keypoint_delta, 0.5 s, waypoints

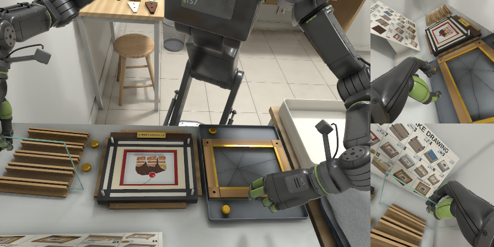R -347 465 327, 0 99 -13, -5 -13 -99, 0, tips 15 40 124, 24 52 126, 8 53 125, -10 40 65, -22 39 59. L 251 559 284, -2 98 20, 99 -1 14, 46, tips 15 -16 125, 24 -77 126, 6 -77 125, -10 -40 66, -21 -39 59. Base. Camera 1452, 7 75 66, 100 -9 0

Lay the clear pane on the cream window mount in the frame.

R500461501501500499501499499t510552458i491469481m496474481r500500494l501501496 L500499501496501498505501500t500500500i500500500m500500500r500500500l500500500 B500500500
